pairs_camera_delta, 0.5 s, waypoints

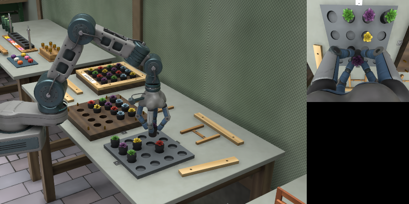R -3 96 1644, 0 91 42, 18 -41 90, 34, tips 0 -26 157, 25 0 157, 0 26 157, -27 0 157. Base. Camera 894, 1 -91 -42

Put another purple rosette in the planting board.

position x=-80 y=-39 z=+81 rotation rx=+0.5 ry=-0.3 rz=+0.5 grip=-15 thumb thumb_x=+0 thumb_y=+4 thumb_z=-2 index index_x=-8 index_y=+0 index_z=-3 middle middle_x=+0 middle_y=-7 middle_z=-3 ring ring_x=+9 ring_y=+0 ring_z=-3 | base forward=+0 left=+0 turn_left=+0.0
